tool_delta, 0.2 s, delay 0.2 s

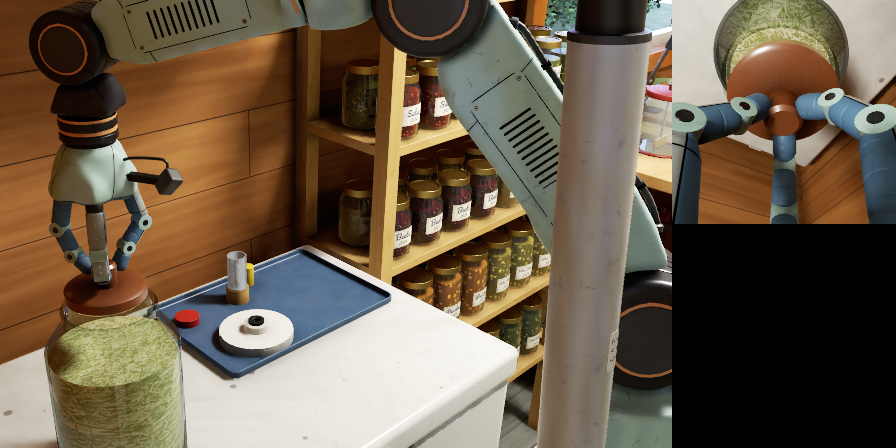R -250 419 779, 0 100 0, -72 0 -69, 20, tips 0 -18 144, 15 9 144, -15 9 144. Base. Camera 1562, 1 42 91, 100 -3 0

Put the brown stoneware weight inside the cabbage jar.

R499497514500500500510t500534476i461477462m539477462 B500500500
